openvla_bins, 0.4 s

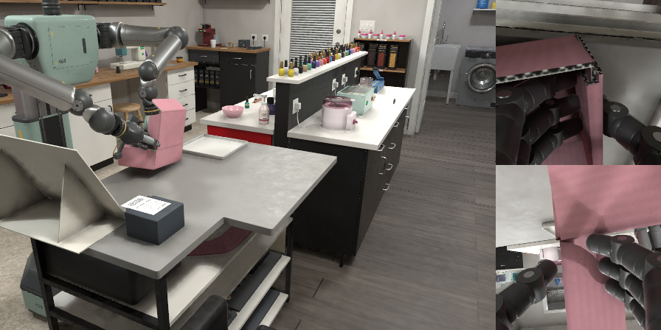R -343 -80 1440, 41 23 88, -85 -25 46, 35, tips 0 -28 145, 23 16 145, 0 25 147, -23 31 147. L -364 -67 1686, 12 95 30, 45 -32 83, 4, tips 0 17 145, 23 -9 146, 0 -5 145, -23 -1 144. Base. Camera 588, 1 -93 -36

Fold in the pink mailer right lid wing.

128 128 128 128 128 128 42 128 132 128 128 123 128 128 124 128 128 124 128 128 128 128 128 128 128 0 128 128 128 128 128 128 128 128 128 128 128 128 128 128 128
